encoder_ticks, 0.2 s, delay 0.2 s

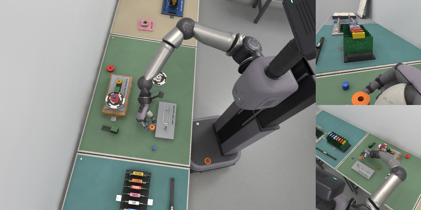R joints 102 30 50 84 4 -31 -37, 514 45 911, -45 58 -68, 80 61 0, 10, tips 13 22 104, 13 53 106, 5 37 55, -8 34 49. Torso joints 764. Base. Camera 632 375 1894, -16 -40 -90, -98 18 9
3205,2393,2616,2998,2094,1699,1624,10,13,22,104,13,53,106,5,37,55,-8,34,49,764,0,0,2048

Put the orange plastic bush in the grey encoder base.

3346,2479,2562,3286,2144,2029,1728,0,14,40,99,16,35,99,5,37,53,-8,35,47,764,0,0,2048
